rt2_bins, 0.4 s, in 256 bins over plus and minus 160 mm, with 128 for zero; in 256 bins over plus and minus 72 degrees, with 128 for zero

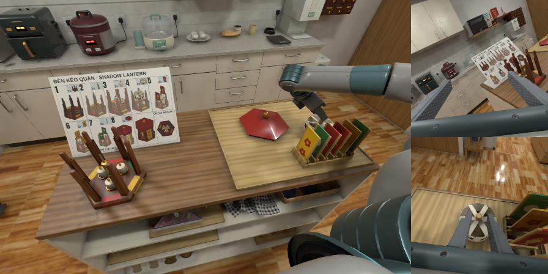R 449 -733 109, -19 -70 -68, -96 27 0, 34. L 464 474 293, 75 -66 -7, -64 -70 -32, 128. Base. Head -28 45. Camera 125 -38 580, 63 -33 -70, -46 -89 0

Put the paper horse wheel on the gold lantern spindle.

0 124 115 108 128 128 128 188 128 128 128 128 128 128 0 128 128 128 128 128
